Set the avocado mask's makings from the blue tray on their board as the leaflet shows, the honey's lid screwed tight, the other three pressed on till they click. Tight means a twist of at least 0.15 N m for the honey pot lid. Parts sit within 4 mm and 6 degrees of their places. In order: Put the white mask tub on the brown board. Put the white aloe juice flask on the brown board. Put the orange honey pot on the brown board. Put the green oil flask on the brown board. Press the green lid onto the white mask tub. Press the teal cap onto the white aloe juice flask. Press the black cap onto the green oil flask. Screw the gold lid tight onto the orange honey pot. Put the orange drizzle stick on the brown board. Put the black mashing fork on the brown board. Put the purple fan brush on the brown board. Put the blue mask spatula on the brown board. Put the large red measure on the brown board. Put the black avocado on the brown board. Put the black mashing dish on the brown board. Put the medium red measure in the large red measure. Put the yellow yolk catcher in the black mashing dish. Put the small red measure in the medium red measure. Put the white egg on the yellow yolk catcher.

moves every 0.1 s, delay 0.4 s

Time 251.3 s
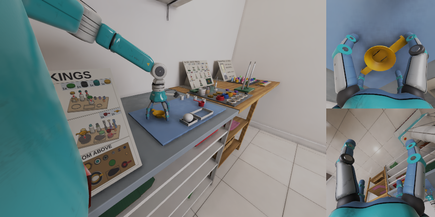C525 R629486207500600501436499577126t500427623i572500623m500572623r428500623e609451140 L494567377499600500562500422124t500569623i565500623m500432623r435500624e439474353 E550525

L498478500501495500500
L490471500500485500500
L478470499499474500500
L463475500500467500500
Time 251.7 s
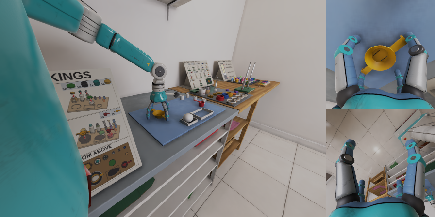C525 R629486207500600501436499577126t500427623i572500623m500572623r428500623e609451140 L494567377499600500562501422123t500569623i562500624m500432623r437500624e438473353 E550525

L451483500500465500500
L446488500500464500500
L445489500500464500500
L445489500500464500500
